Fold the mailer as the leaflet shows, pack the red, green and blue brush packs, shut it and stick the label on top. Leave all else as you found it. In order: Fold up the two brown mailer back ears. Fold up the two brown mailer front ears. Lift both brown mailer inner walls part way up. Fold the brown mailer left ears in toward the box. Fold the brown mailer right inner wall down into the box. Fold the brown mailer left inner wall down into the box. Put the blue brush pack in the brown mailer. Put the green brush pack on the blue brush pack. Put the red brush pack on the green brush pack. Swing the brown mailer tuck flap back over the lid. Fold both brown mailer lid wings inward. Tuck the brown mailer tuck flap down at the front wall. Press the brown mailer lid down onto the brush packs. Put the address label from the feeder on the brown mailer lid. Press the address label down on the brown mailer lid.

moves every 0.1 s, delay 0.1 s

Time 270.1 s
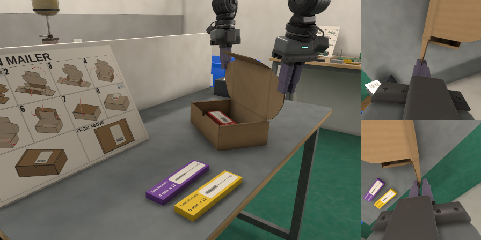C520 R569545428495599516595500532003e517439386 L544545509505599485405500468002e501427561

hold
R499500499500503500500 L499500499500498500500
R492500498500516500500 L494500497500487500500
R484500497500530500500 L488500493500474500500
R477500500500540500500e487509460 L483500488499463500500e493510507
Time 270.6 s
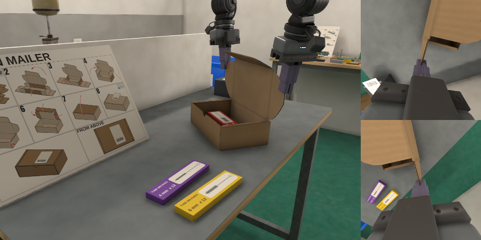C520 R567545428498599516599500515002e515441377 L542545508508599486411501455002e499429563

R475500504500545500500e485512467 L482500483499455500500e495512502
R475500509501548501500e485516477 L485500479499452500500e499517494
R477501513501549501500e487518488 L488500476499451500500e502520485
R480500517501548500500e490518500 L493500474499452500500e505521478
R484500520501546500500e493518509 L497500474499454500500e507520472
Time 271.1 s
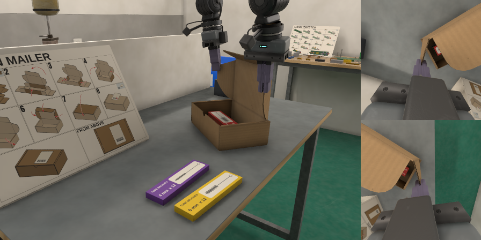C520 R554545432512599512573499432002e508449367 L534545498517599497478500403002e499438558

R488501519501539501500e497515515 L500500478500460500500
R492502516501530499500 L501501483500469499500
R492506508503517492500 L497505489501483492500e495520489
R489511501506506485500 L491510493504495485500e485528499
R488514497506501482500 L489514495505500482500e481531502
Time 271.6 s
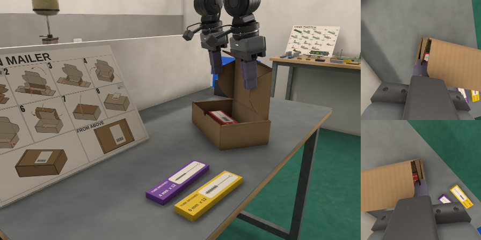C520 R549547439525597507526500403002e503456366 L533547489524597508533500406002e498450549

R491515497506499481500 L492514496505501481500e480528502
R495516499506498481500 L495515499506501481500e483522501
R496517499505498481500 L496516499506501481500e492513497
R496518499505498481500 L497517500506501481500e502505488
R498517498505499483500 L499515500506502483500e509500480
